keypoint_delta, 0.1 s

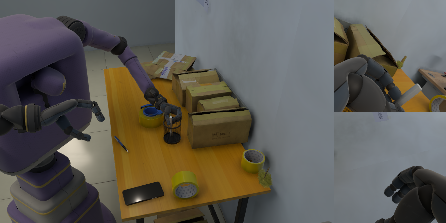R -184 451 584, 78 62 -10, 53 -56 64, 39, tips 17 13 106, 26 68 106, 7 68 106. L 25 821 1094, 4 34 -94, -100 2 -4, 2, tips 15 -16 107, 26 -34 97, 7 -34 97. Camera 940, 0 57 82, 100 1 0

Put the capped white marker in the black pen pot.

R500500500502497503497502498t500500500i500500500m500501500 L500500500504501501495501500t500480496i500501499m500505496
